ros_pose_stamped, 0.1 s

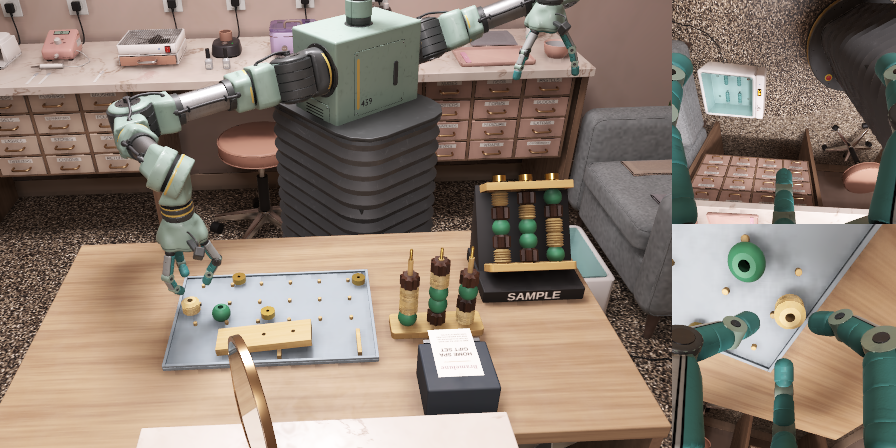R 246 -625 93, 0 0 -100, -60 -80 0, 45, tips 0 -31 147, 26 15 147, -27 15 146. L 351 284 340, 0 0 -100, 0 -100 0, 142, tips 0 82 147, 71 -41 147, -71 -41 147. Base. Camera 1208 -1007 859, -66 52 -54, 62 78 -2
right_pose: {position: {x: 0.2458, y: -0.6248, z: 0.0930}, orientation: {x: -0.949, y: 0.314, z: 0.000, w: 0.001}}
right_gripper: {position: 0.0451}
right_thumb: {thumb_x: 0.0000, thumb_y: -0.0305, thumb_z: 0.1466}
right_index: {index_x: 0.0264, index_y: 0.0154, index_z: 0.1466}
right_middle: {middle_x: -0.0265, middle_y: 0.0153, middle_z: 0.1462}
left_pose: {position: {x: 0.3506, y: 0.2844, z: 0.3400}, orientation: {x: 1.000, y: 0.000, z: -0.001, w: 0.000}}
left_gripper: {position: 0.1421}
left_thumb: {thumb_x: 0.0000, thumb_y: 0.0820, thumb_z: 0.1466}
left_index: {index_x: 0.0711, index_y: -0.0410, index_z: 0.1465}
left_middle: {middle_x: -0.0711, middle_y: -0.0410, middle_z: 0.1465}
base: {forward: 0.0000, left: 0.0000, turn_left: 0.000}

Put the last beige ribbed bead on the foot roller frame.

right_pose: {position: {x: 0.2387, y: -0.6317, z: 0.0843}, orientation: {x: -0.950, y: 0.312, z: -0.003, w: 0.001}}
right_gripper: {position: 0.0456}
right_thumb: {thumb_x: 0.0000, thumb_y: -0.0307, thumb_z: 0.1466}
right_index: {index_x: 0.0267, index_y: 0.0156, index_z: 0.1467}
right_middle: {middle_x: -0.0267, middle_y: 0.0153, middle_z: 0.1462}
left_pose: {position: {x: 0.3506, y: 0.2846, z: 0.3398}, orientation: {x: 1.000, y: 0.000, z: -0.001, w: 0.000}}
